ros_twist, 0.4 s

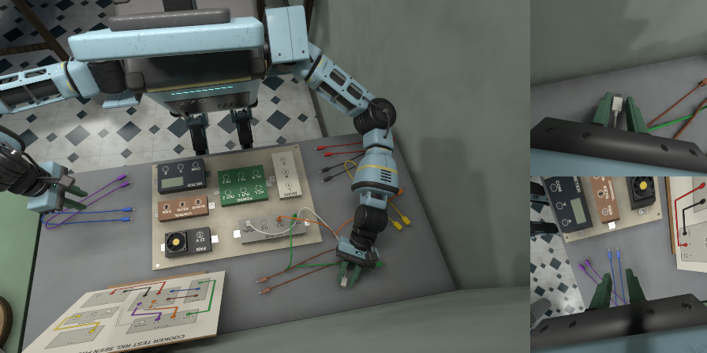R 400 -358 224, 0 18 -98, 100 0 1, 25. L 699 335 27, 69 -38 -61, -49 -87 -1, 25. Base. Camera 719 82 932, -40 7 -91, 16 99 0

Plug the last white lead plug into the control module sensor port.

right_twist: {linear: {x: 0.000, y: 0.000, z: 0.000}, angular: {x: 0.00, y: 0.00, z: 0.00}}
right_gripper: {position: 0.025}
left_twist: {linear: {x: -0.001, y: -0.001, z: -0.023}, angular: {x: 0.00, y: 0.00, z: 0.08}}
left_gripper: {position: 0.025}
cmd_vel: {linear: {x: 0.000, y: 0.000}, angular: {z: 0.000}}
